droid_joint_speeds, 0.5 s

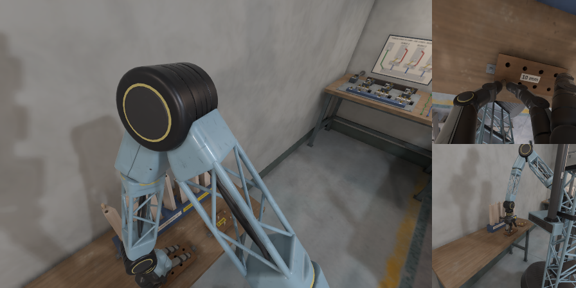R joints -40 37 21 136 -59 20 159, 296 364 50, 5 -5 -100, 72 -69 8, 6, tips 0 -15 177, 30 112 168, 0 14 179, -30 117 163. Torso joints 466. Base. Camera 24 193 908, 76 -10 -64, -13 -99 0

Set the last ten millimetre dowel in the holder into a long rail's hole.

[0.31, -0.32, 0.23, -0.10, 0.75, 0.31, -0.81, 1.00, 0.000, 0.000, 0.000, 0.000, 0.000, 0.000, 0.000, 0.000, 0.000, 0.000, -0.002, 0.001, 0.000, 0.000, 0.000, 0.000]
